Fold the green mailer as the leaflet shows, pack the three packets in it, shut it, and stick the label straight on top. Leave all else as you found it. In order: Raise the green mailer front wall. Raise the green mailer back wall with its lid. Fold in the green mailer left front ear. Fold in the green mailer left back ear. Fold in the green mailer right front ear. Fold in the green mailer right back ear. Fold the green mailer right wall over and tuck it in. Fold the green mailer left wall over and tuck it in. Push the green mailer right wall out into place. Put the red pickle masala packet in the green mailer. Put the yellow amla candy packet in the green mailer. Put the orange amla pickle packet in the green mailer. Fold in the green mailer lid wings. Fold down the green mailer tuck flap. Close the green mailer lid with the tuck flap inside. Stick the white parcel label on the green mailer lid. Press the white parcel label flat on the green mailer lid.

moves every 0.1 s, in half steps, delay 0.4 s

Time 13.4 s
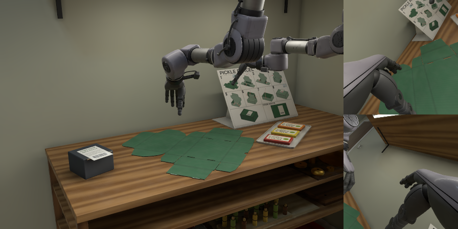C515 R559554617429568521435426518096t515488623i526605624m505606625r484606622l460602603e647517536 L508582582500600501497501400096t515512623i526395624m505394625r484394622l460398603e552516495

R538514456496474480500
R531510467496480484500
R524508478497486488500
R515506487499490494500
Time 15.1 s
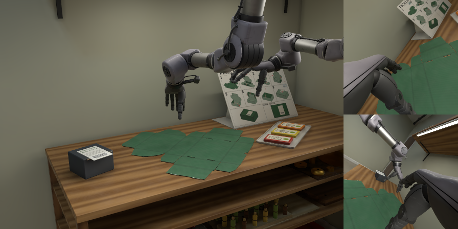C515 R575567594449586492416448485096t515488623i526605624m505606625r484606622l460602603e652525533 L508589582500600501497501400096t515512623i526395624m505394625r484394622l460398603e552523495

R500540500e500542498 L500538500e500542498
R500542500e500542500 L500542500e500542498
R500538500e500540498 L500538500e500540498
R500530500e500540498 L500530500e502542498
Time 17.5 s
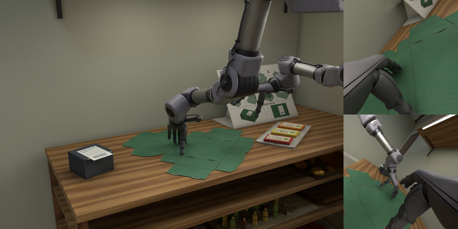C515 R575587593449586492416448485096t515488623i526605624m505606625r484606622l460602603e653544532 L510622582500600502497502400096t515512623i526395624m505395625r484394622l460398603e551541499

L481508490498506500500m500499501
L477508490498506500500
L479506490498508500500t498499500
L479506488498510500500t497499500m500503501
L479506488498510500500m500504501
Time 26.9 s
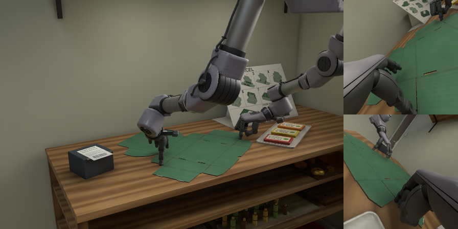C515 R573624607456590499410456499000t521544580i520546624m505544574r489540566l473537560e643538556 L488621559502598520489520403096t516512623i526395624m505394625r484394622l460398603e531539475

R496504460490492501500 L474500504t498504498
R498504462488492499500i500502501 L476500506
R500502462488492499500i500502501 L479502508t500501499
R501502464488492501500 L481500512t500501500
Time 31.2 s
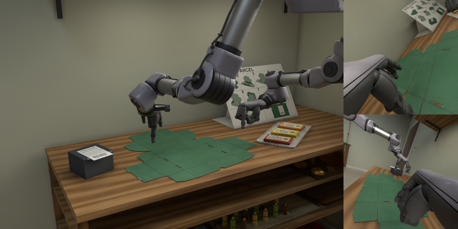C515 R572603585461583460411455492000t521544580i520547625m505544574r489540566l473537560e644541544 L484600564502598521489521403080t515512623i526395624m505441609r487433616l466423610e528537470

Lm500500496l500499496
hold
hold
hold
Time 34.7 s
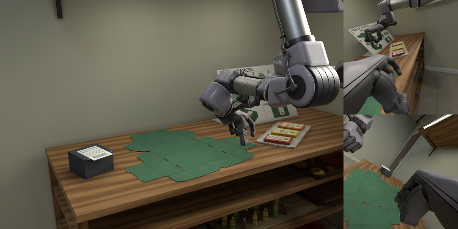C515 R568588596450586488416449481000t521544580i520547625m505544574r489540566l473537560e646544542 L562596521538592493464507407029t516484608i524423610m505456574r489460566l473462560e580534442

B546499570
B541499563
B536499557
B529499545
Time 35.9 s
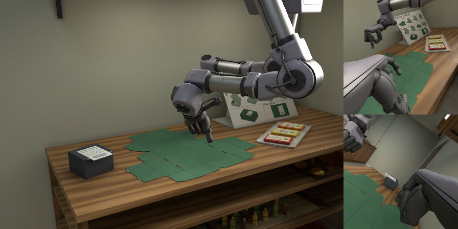C515 R507588599460586468432449448000t521544580i520547625m505544574r489540566l473537560e604544581 L533596530537592509506507400029t516484608i524423610m505456574r489460566l473462560e582534463

R498588496 L501568490
R498596496 L501572490
R498596496 L501572490
R500588498502498502500 L501566490500498502500
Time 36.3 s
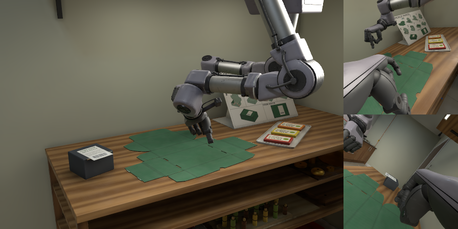C515 R507592599460586468432449448000t521544580i520547625m505544574r489540566l473537560e603544582 L533599529537592509506507400029t516484608i524423610m505456574r489460566l473462560e581534463

R500572500 L499554494
R500554500 L498540498
R500540498 L498528502
R502530496 L498524502
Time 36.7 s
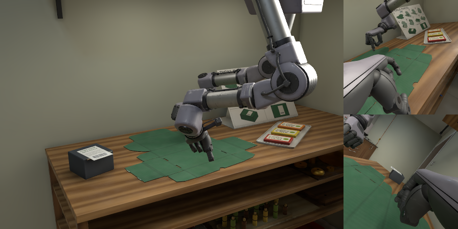C515 R507612598459586468432448448000t521544580i520547625m505544574r489540566l473537560e595542589 L534615527537592509506507400029t516484608i524423610m505456574r489460566l473462560e577536464

R507520493 L498522504
R511520487 L496520502
R511520485 L498512500
Ri500497499
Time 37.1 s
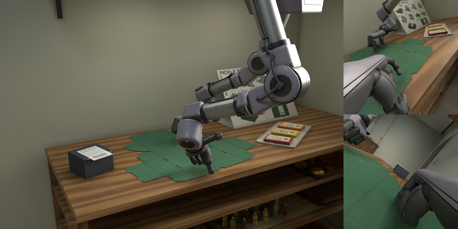C515 R506623598459585468433448447000t521544580i520547625m505544574r489540566l473537560e589540595 L533623527537593509507507400029t516484608i524423610m505456574r489460566l473462560e574538467

hold
hold
Ri500496499 L502504498t499501501
L502506500
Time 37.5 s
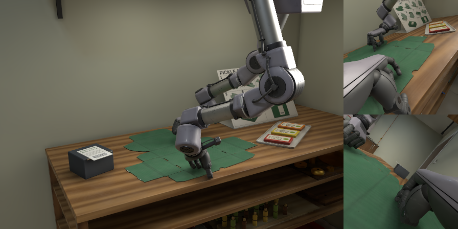C515 R507623598458585468433447447000t521544580i521549625m505544574r489540566l473537560e589540595 L532626528537593509507508401029t516484608i524423610m505456574r489460566l473462560e572538468

Ri500496498 L500506504
L499506506t497500501
Ri500495498 L497504510
L495504511t495499501
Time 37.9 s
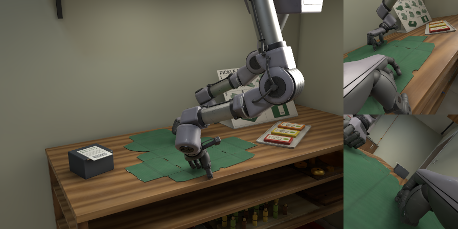C515 R507623598458585468433447447000t521544580i521548625m505544574r489540566l473537560e589540595 L532626528536593509507507400030t517484608i524423610m505456574r489460566l473462560e572539469

L495504509
Ri499492497 L497504506t495499501
Ri500494498 L497498506t494498500
L497490506t493497500
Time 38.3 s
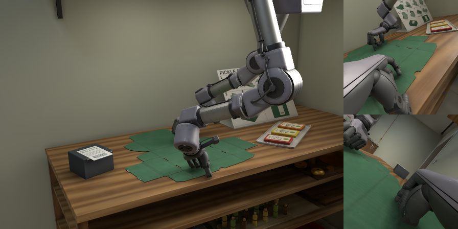C515 R507623598458585468433447447000t521544580i521549625m505544574r489540566l473537560e589540595 L531626531537593508507506400030t518485608i524423610m505456574r489460566l473462560e572540471

L497480508
L495470511t494495498
R511520485500500496500 L493464515
L490458519t496493497
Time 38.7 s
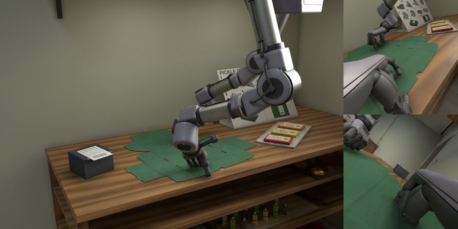C515 R507623598458585468433447447000t521544580i520548625m505544574r489540566l473537560e589540595 L531626531537593508507506400032t516487610i524423610m505456574r489460566l473462560e572540471

L485456528t496492496
L479458534t496490495
L474460543t496488494
L474464543t499493496
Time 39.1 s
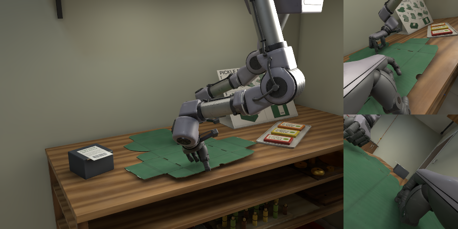C515 R506623598458585468433447448000t521544580i520547624m505544574r489540566l473537560e589540595 L531619532537593508507506400034t515489611i524423610m505456574r489460566l473462560e574539471

L482476526t503502501
L480484526t504504502
L489492515t503504502
L498498502
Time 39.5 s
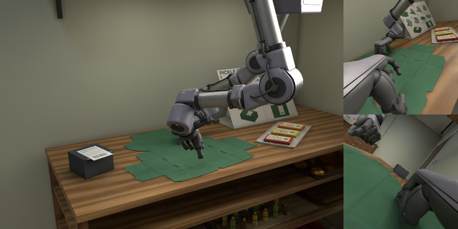C515 R507623598458585468433447448000t521544580i520548625m505544574r489540566l473537560e589540595 L526611540536593509507507401024t512479606i524423610m505456574r489460566l473462560e574540476

hold
hold
L503500494
hold
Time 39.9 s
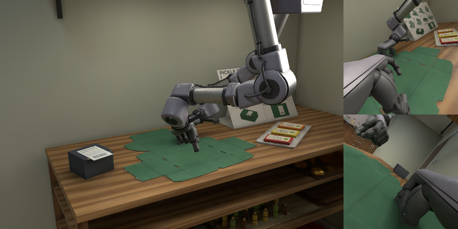C515 R506623598458585468433447448000t521544580i520548625m505544574r489540566l473537560e589540595 L523609544537593509507507400029t516484608i524423610m505456574r489460566l473462560e572541480

L510500481
L520500458498502498500
Ri500494498 L532506437498504498500
L537516424
L536532432500502500500
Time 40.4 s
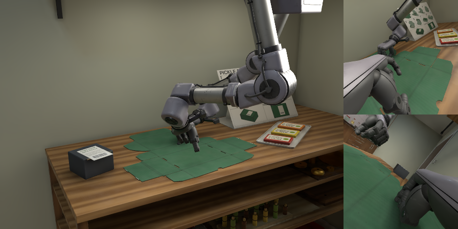C515 R506623598458585468433447448000t521544580i520548625m505544574r489540566l473537560e589540595 L523609544536593509507508401029t516484609i524423610m505456574r489460566l473462560e572541479

L526550453
Ri499494497 L517556472
L509544485
L503534494
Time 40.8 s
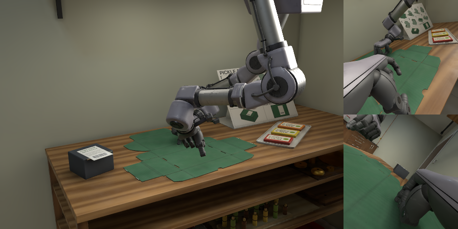C515 R506623598458585468433447448000t521544580i520548625m505544574r489540566l473537560e589540595 L529611531537592508505506400029t516484609i524423610m505456574r489460566l473462560e575537466

L500526500
Ri499492496 L498522504
L498522504
Ri499492497 L498518504
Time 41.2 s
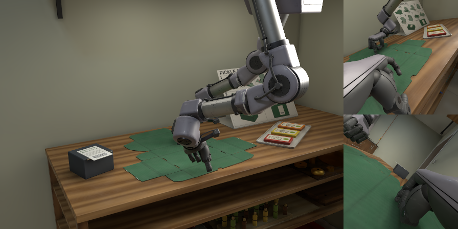C515 R506623598458585468433447448000t521544580i520548625m505544574r489540566l473537560e589540595 L532621526537592508504507400029t516484609i524423610m505456574r489460566l473462560e573538466

Ri499492497 L497508506
L497504506
Ri499491496 L497504508t497500500
L495504509
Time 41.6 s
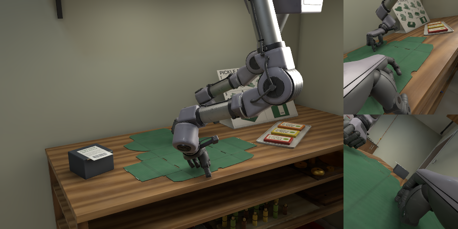C515 R506623598458585468433447448000t521544580i520548624m505544574r489540566l473537560e589540595 L531626528537592508504507400029t516484608i524423610m505456574r489460566l473462560e571539469

L495502509
L497498506t496499501
L498492504
Ri499490496 L498484504t495498500
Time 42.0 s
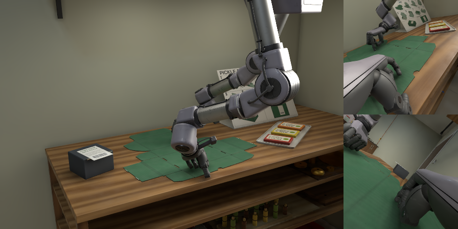C515 R506623598458585468433447448000t521544580i520547625m505544574r489540566l473537560e589540595 L530627530537592507505506400030t518484608i524423610m505456574r489460566l473462560e570540471

L499476506
Ri499491496 L497468508t496496498
R513520489i499492497 L493462515
Ri499494497 L490458521t497494497
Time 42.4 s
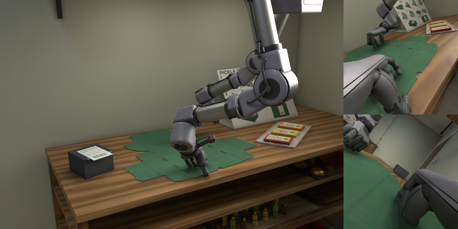C515 R506623598458585468433447448000t521544580i520547625m505544574r489540566l473537560e589540595 L529626531537592507505506400031t516486610i524423610m505456574r489460566l473462560e570540471

Ri499494497 L485456530
L479458536t496492496
Ri499491496 L474464545t495490495
Ri499492497 L473470549t494488494
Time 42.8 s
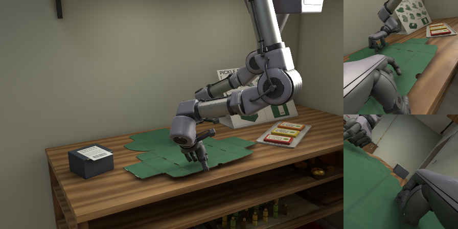C515 R506623597458585468433447448000t521544580i520546624m505544574r489540566l473537560e589540595 L529619532537592507505506400033t516488611i524423610m505456574r489460566l473462560e573539471

L479478534t501500500
Ri499491496 L486488519t503504502
L493494511
Lt502502501
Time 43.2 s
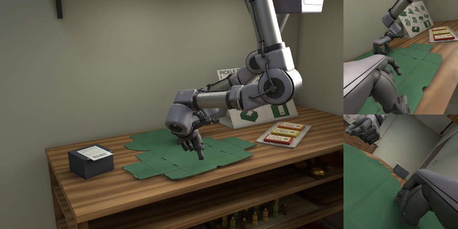C515 R506623598458585467433447448000t521544580i520548625m505544574r489540566l473537560e589540595 L525611539537593508505507400026t512481607i524423610m505456574r489460566l473462560e571541477

hold
Ri499490496
Ri499491496
L503502494
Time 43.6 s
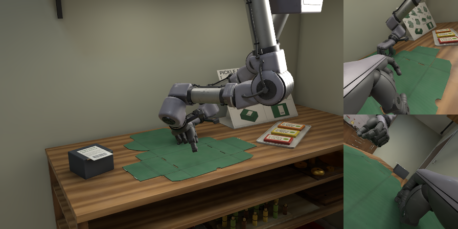C515 R506623598458585468433447448000t521544580i520548625m505544574r489540566l473537560e589540595 L522609544537592508504507400029t515484608i524423610m505456574r489460566l473462560e570542480

Ri499493497 L505502491
Ri499492496 L507502493
hold
hold
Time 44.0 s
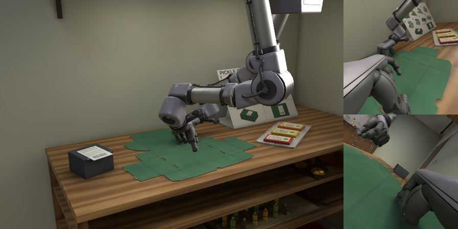C515 R506623597458585468433447448000t521544580i520546624m505544574r489540566l473537560e589540595 L521609543537593508504507400029t516484608i524423610m505456574r489460566l473462560e570542480

hold
L517502472
L529504447500502498500
L536514432
L536526434500502500500
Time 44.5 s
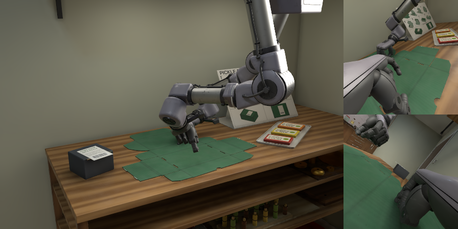C515 R506623597458585468433447448000t521544580i520545624m505544574r489540566l473537560e589540595 L522609543537593508504507400029t516484608i524423610m505456574r489460566l473462560e570541479

L531544449
L521556468
L511548485
L507538491
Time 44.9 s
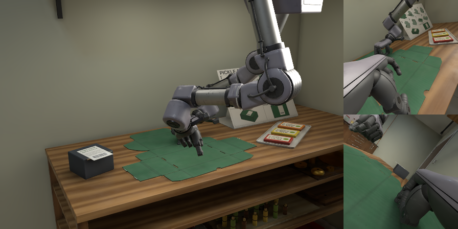C515 R506623597458585468433447448000t521544580i520545624m505544574r489540566l473537560e589540595 L527611533538592507503507400029t516484608i524423610m505456574r489460566l473462560e574538468

L502528500
L500524504
Ri499493497 L500522504
L500520504
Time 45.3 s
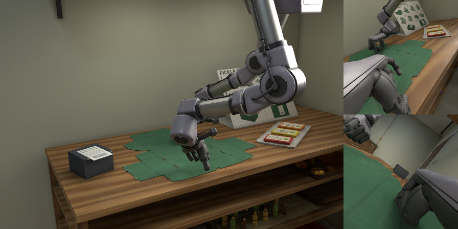C515 R506623597458585468433447448000t521544580i520545624m505544574r489540566l473537560e589540595 L531621527538592507503507400029t516484608i524423610m505456574r489460566l473462560e572538466

L499512506
Ri499494497 L497506508
L497504510
L499504508t497500501
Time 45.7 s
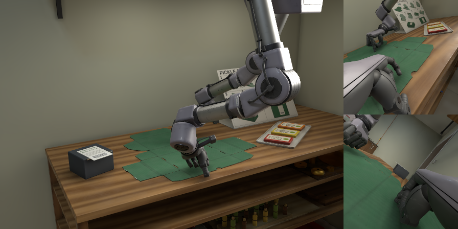C515 R506623597458585468433447448000t521544580i520545624m505544574r489540566l473537560e589540595 L530626528538592507503507400029t516484608i524423610m505456574r489460566l473462560e569540469

L497504510
L497502510t496500501
L499496506
L501490506t495498500
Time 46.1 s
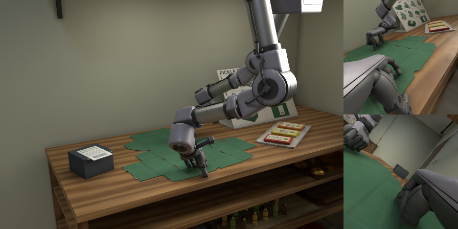C515 R506623597458585468433447448000t521544580i520545624m505544574r489540566l473537560e589540595 L529627530537592507503506400029t518484608i524423610m505456574r489460566l473462560e568540471

Ri500495497 L501480506t495497499
L499472508
L495464515t496496498
L494460519
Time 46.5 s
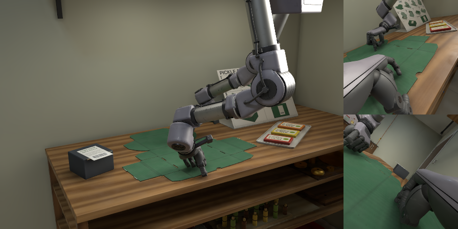C515 R506623597458585468433447448000t521544580i520546624m505544574r489540566l473537560e589540595 L528626531538592507503506400031t517486610i524423610m505456574r489460566l473462560e569541472

L488458525t496494497
Ri500496498 L483458534t496493496
L478460542t496491495
Ri500497498 L475466549t496490495
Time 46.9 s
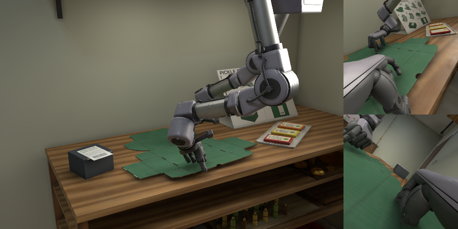C515 R506623597458585468433447448000t521544580i520545624m505544574r489540566l473537560e589540595 L528620532538592507503506400033t516488610i524423610m505456574r489460566l473462560e571540472

Ri500498499 L473472551t496489494
Ri500499499 L476480546
Ri500500499 L489490527t498494496
Ri500500499 Lt500498498
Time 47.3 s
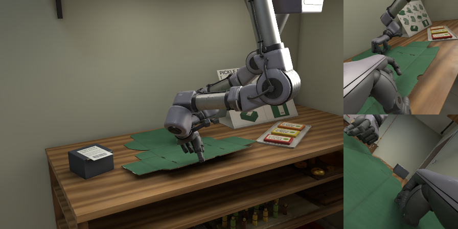C515 R506623598458585468433447448000t521544580i520544623m505544574r489540566l473537560e589540595 L525612536538592506503505400034t516489611i524423610m505456574r489460566l473462560e571541475

Ri500501500 L502500500t500500499
Ri500501500 Lt501502500
Ri500502500 L502502500t501503501
Ri500503500 L499508510502504500500t501503501
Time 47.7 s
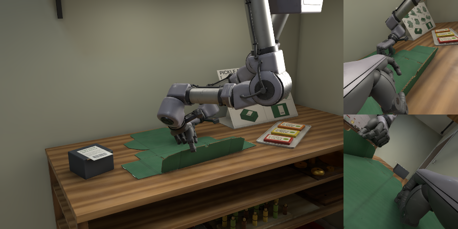C515 R506623598458585468433447448000t521544580i520545624m505544574r489540566l473537560e589540595 L521609544537592507503506400024t513479605i524423610m505456574r489460566l473462560e569542480

L496510518504506500500t501503501
Ri500504501 L494486519510508497500
Ri500504501 L493458515514508497500t500502500
Ri500505501 L489444515514506497500
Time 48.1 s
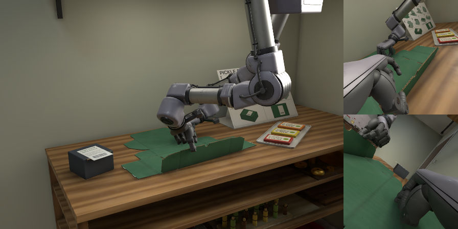C515 R506623598458585468433447448000t521544580i520546624m505544574r489540566l473537560e589540595 L521609544537592507503507400026t514481607i524423610m505456574r489460566l473462560e568542481

L488444519512506497500t499501500
Ri501506501 L484446526512508497500
L481448530512508497500
Ri501506501 L477450534512506497500
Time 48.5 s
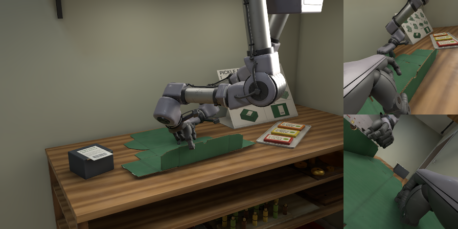C515 R507623598458585468433447448000t521544580i520547624m505544574r489540566l473537560e589540595 L519605549539591512497514401029t516484608i524423610m505456574r489460566l473462560e564543482

Ri501506501 L477456534512506495500
Ri501507501 L476460539512506495500
L472462541512506497500t499499500
L472466543510506497500
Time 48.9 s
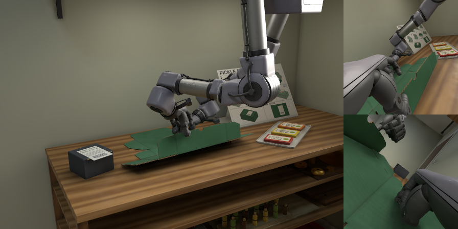C515 R507623598458585468433448448000t521544580i520548625m505544574r489540566l473537560e589540595 L515593555542589518493523403030t516485608i524423610m505456574r489460566l473462560e559544485

Ri501507501 L472472543508506497500t498499500
L472478543t498498500
L475486537502500500500
Ri501507502 L484494522
